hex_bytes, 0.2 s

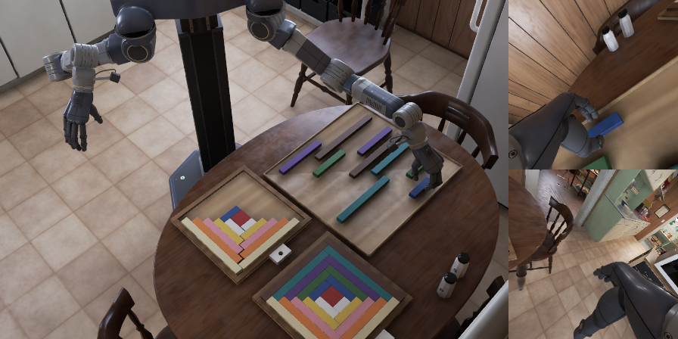R -555 1169 1153, 0 100 0, -28 0 -96, 96, tips 15 -12 123, 21 106 124, 4 106 125, -13 107 122, -28 104 102. L 478 1390 1102, 0 100 0, -68 0 73, 32, tips 15 -24 124, 24 -70 125, 7 -71 125, -10 -40 66, -21 -40 59. Base. Camera 1434, -4 76 65, 100 5 0

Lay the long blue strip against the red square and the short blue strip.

8008008008008008000008008008008008008008008008008008008008008008007FB8098897F07FE80FB037FF7DE80080081F80980081A800800800800800800800800800800
